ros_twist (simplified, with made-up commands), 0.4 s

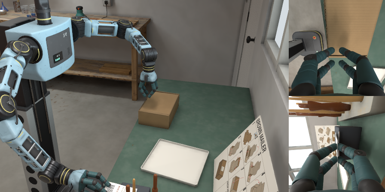R 506 -427 846, 99 3 -14, -14 -1 -99, 0, tips 19 -5 131, 19 6 131, -19 7 130, -19 -4 131. L 490 198 929, 0 0 -100, 100 -2 0, 9, tips 19 12 131, 19 -13 131, -19 -13 131, -19 13 131. Base. Camera 853 -1120 1619, -25 85 -46, 96 28 1

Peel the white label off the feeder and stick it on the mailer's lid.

right_twist: {linear: {x: -0.089, y: -0.001, z: 0.126}, angular: {x: -0.02, y: 0.37, z: -0.01}}
right_gripper: {position: 0.000}
right_thumb: {thumb_x: 0.000, thumb_y: 0.000, thumb_z: 0.000}
right_index: {index_x: 0.000, index_y: 0.000, index_z: 0.000}
right_middle: {middle_x: 0.000, middle_y: 0.000, middle_z: 0.000}
right_ring: {ring_x: 0.000, ring_y: 0.000, ring_z: 0.000}
left_twist: {linear: {x: 0.000, y: 0.000, z: 0.000}, angular: {x: 0.00, y: 0.00, z: 0.00}}
left_gripper: {position: 0.009}
left_thumb: {thumb_x: 0.000, thumb_y: 0.000, thumb_z: 0.000}
left_index: {index_x: 0.000, index_y: 0.000, index_z: 0.000}
left_middle: {middle_x: 0.000, middle_y: 0.000, middle_z: 0.000}
left_ring: {ring_x: 0.000, ring_y: 0.000, ring_z: 0.000}
cmd_vel: {linear: {x: 0.000, y: 0.000}, angular: {z: 0.000}}
